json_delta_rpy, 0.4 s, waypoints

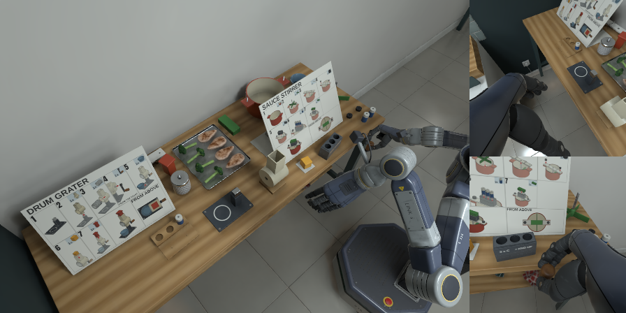R 384 7 123, 32 36 -88, 82 -56 7, 14, tips 15 31 124, 24 56 125, 6 62 125, -10 43 56, -22 42 51. L 367 436 342, 39 -30 -87, -26 -94 21, 96, tips 15 12 123, 21 -106 124, 4 -106 125, -13 -107 122, -28 -104 102. Base. Camera 221 967 1173, 41 -42 -81, -73 -68 -1

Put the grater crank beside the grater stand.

{"right": {"position": {"x": -41.6, "y": 21.4, "z": -14.0}, "rotation": {"roll": 0.6, "pitch": -1.5, "yaw": 9.3}, "grip": 0.01, "thumb": {"thumb_x": 0.9, "thumb_y": 15.2, "thumb_z": -4.0}, "index": {"index_x": -1.6, "index_y": -5.9, "index_z": -2.3}, "middle": {"middle_x": -0.2, "middle_y": -8.4, "middle_z": -3.0}, "ring": {"ring_x": -0.5, "ring_y": -0.5, "ring_z": 0.5}, "little": {"little_x": 0.5, "little_y": -0.4, "little_z": 0.3}}, "left": {"position": {"x": 0.2, "y": 0.2, "z": 0.0}, "rotation": {"roll": 0.1, "pitch": -0.1, "yaw": 0.0}}}
